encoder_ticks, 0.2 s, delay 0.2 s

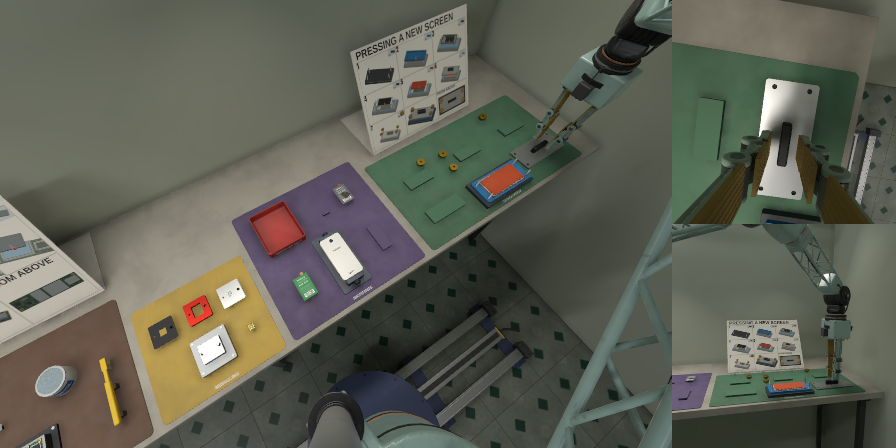R joints -23 60 67 0 53 27, 938 381 56, 0 0 -100, -7 -100 0, 34. Torso joints 155. Base. Camera 19 260 742, 28 36 -89, 79 -61 0
1789,2732,2815,2050,2647,2352,34,155,0,0,2048

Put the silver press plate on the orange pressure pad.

1789,2734,2823,2050,2634,2353,34,155,0,0,2048
